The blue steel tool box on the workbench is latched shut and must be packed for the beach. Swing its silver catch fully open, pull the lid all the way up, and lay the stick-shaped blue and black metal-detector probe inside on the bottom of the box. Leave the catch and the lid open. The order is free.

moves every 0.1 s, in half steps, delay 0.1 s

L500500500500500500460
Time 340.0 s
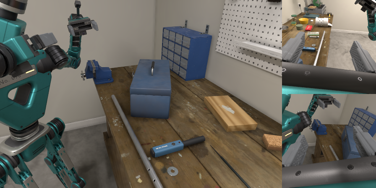C528 R429531376504507600592461499094e395592308 L438535462543507410410513458094e389596537

L510508508502496504460
L527520523504488510460
L541532536505480518460
L552540544507476522460
L558544548509474524460
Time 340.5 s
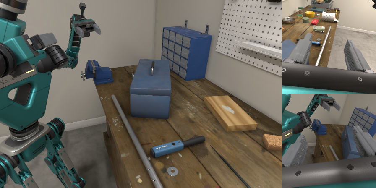C528 R429531376504507600592461499094e395592308 L445540468551514415414506449062e386596536

L558544550509474526460
L556544550509472526500e480474505
L556546550509472524500
L554552546509472524500
L550554542509472526500
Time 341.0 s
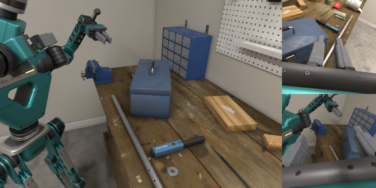C528 R430531376504507600592461499094e395592308 L460553481565534432430493429018e379589537

L544558538511472526500
L541564534511474524500
L537570529509474524500e490470504
L533574525509472524500e494468504
L529578521509472524500e500464504
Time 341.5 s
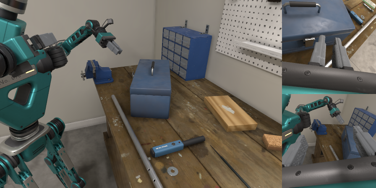C528 R430531376504507600592461499094e395592308 L472571491569555453453485413018e375580539

L525580515509474524500e506462506
L518572511507478522500
L512556506507482516500
L506534504504488508500
hold
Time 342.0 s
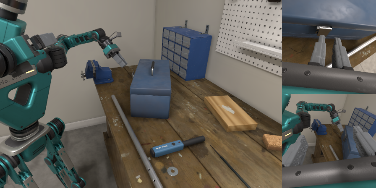C528 R430531376504507600592461499094e395592308 L477589494565570471474485405018e377570540

L500502500
hold
hold
L516500493498502496500
L539502482495504486500
L553508476495504482500
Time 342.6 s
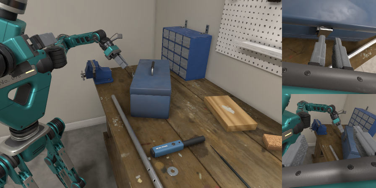C528 R429531376504507600592461499094e395592308 L480590493567568471474484405018e378570540

L553512478495502482500e540508504
L543516484498502488500
L530518491
L516514497500500498500
L508506500
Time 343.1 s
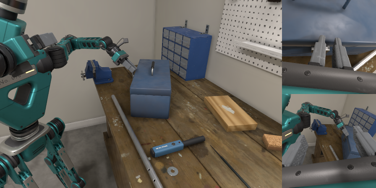C528 R429531376504507600592461499094e395592308 L491594489573560468471485406018e387570542

L506506500
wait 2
L500508500
L490514500
L476518503
L466522503500500506500
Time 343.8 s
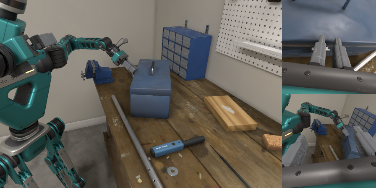C528 R429531376504507600592461499094e395592308 L490594489574559468470486406018e385570542

L460522506500500512500
L456528506503500522500
L462534503503500528500
L472540503503500528500e510490502
L484540503503500518500
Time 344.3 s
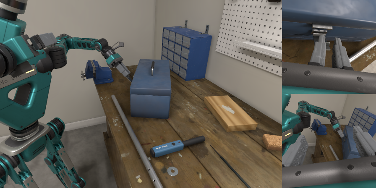C528 R429531376504507600592461499094e395592308 L480601490565569469473483405018e379568541

L490536500500500508500
L496524500
L500512500
hold
hold
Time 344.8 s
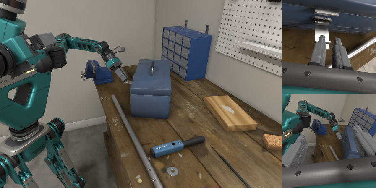C528 R429531376504507600592460499094e395592308 L478607490560574469474482405018e379567541

L500506500500500502540
L494484506504498504500
L492462510506494504500
L504462508510490502500
L518480503514490501500
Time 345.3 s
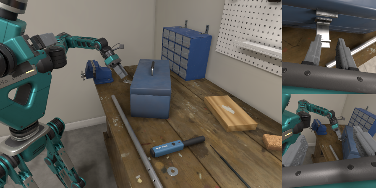C528 R429531376504507600592461499094e395592308 L477603492559576474478484404036e379566541

L528496499516490501500
L530504501514488501500
L528510501514488501500
L528512501512490502500
L530512499508494500500
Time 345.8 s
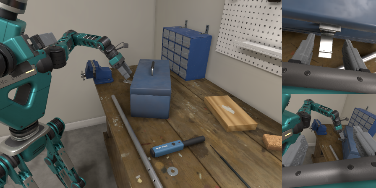C528 R429531376504507600592461499094e395592308 L484603492560580491488498401058e392563542

L528510497e534508501
L516506497
hold
hold
hold
L500500500500500500496
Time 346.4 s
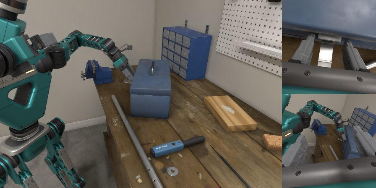C528 R429531376504507600592461499094e395592308 L488604492560580494490500401058e399563543

hold
L500500500500500500496
L500500500500500500496
hold
L500500500500500500496
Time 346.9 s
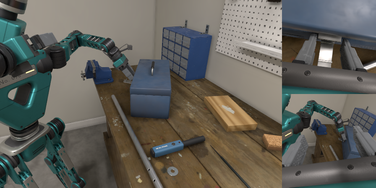C528 R430531376504507600592461499094e395592308 L488604492560580494490500401050e399563543

hold
L500500500500500500496
hold
L500500498500500500496
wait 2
L500498498
L502480498500500502500
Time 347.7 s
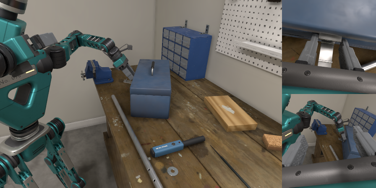C528 R430531376504507600592461499094e395592308 L488604492560580494490500401044e399563543

L504456498
L512430498500500502500
L522414497500500502500
L534404495500500502500
L546404494500500502500
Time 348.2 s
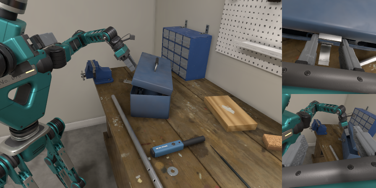C528 R429531376504507600592461499094e395592308 L491589492556582494490500401044e405564542

L556410492500500502500
L564418492500500502500
L574426491500500502500
L582432489500500504500
L588444489500500504500e601490430
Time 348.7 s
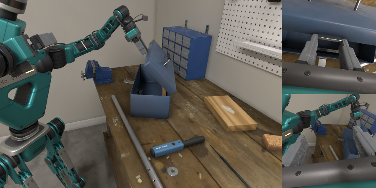C528 R429531376504507600592460499094e395592308 L507566490553584494490500401044e432565534

L594452488500500502500e587480429
L598464486500500502500e575476427
L600474486500500504500
L598486486500500504500
L590496487500500502500
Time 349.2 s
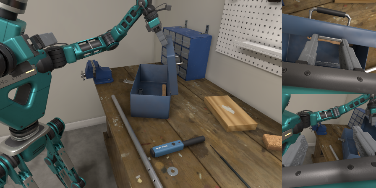C528 R429531376505507600592461499094e395592308 L533556487549587495490500401044e455560514

L572502489500500502500
L556506492
L544508492500500500500
L536508493
L522504495
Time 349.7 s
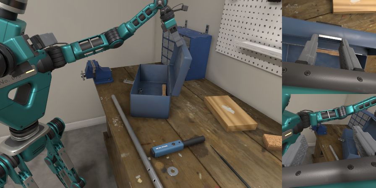C528 R430531376504507600592461499094e395592308 L549557486547588495490500401044e464552499

L508502496
L502500498500500500500
hold
L502500496
L502500496500500500516
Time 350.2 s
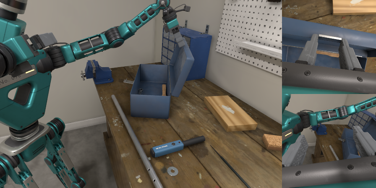C528 R429531376504507600592461499094e395592308 L551557486547588495490500401044e465551496

hold
hold
hold
L496500502
L474496503
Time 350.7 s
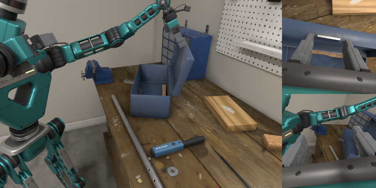C528 R429531376504507600592461499094e395592308 L551557485547588495490500401060e465551495

L448494500
L429502481500496500500
L426514455500494500500
L445530430500492500500
L469540415500488502500
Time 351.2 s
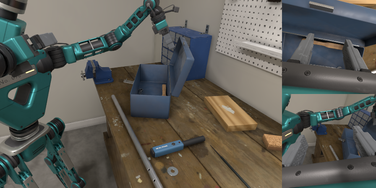C528 R429531376504507600592461499094e395592308 L536558479548588497493500400060e461558506

L480546407500488502500
L484546407500488500500
L484546409498488500500
L484546409498488500500
L484546409500490500500
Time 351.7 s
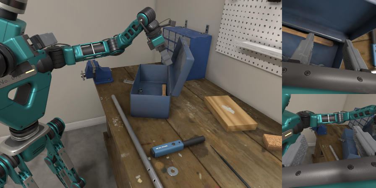C528 R429531376504507600592461499094e395592308 L531571454548588502505500400060e465563500

L484546409500490500500
L484546409500488500500e516498449
L482546409500488500500e516494445
L483542411500488500500
L484546409500488500500
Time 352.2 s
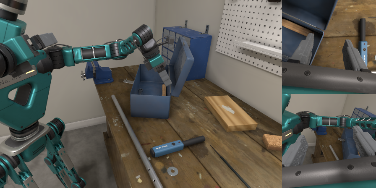C528 R430530376504507600592461499094e395592308 L526583428547588508516500401060e470565486

L484546409500488500500
L484544409500488500500
L483544411500488500500
L483546411500490498500
L484546409498490498500
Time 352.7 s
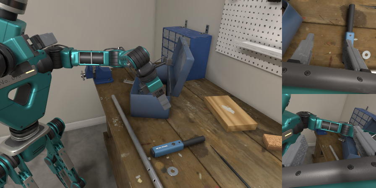C528 R429531376504507600592461499094e395592308 L522596403546588514527501404060e473569464

L485546411498488500500
L489550416500488500500
L495556428500492500500
L506552458500496498500
L513544485500498498500
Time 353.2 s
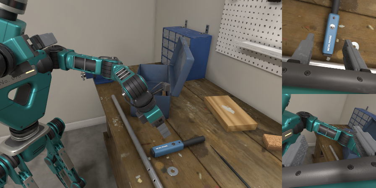C528 R429531376504507600592461499094e395592308 L520610381545588518537501407060e468572440

L512524500
L504508500498500500500
hold
hold
L512526506500502500500
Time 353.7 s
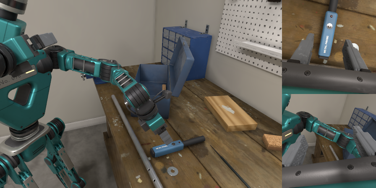C528 R429531376504507600592461499094e395592308 L521614381545587518537500407060e467575437

L524552511500504500500
L531564515
L531562513500502500500
L524552509500502500500
L518536505
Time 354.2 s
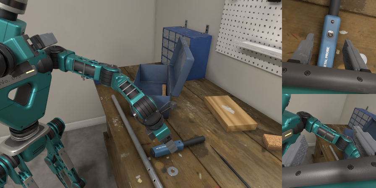C528 R430531376504507600592461499094e395592308 L528628384545588517535500406060e466580438

L508520504
hold
hold
hold
L500498498500500500494
hold
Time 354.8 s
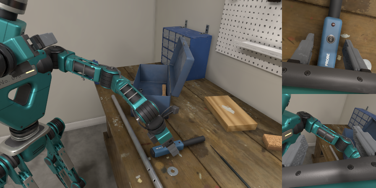C528 R430531376504507600592461499094e395592308 L530632384545588517535500406060e466582437

L500500500
L500500502500500500494
hold
L500500500500500500494
hold
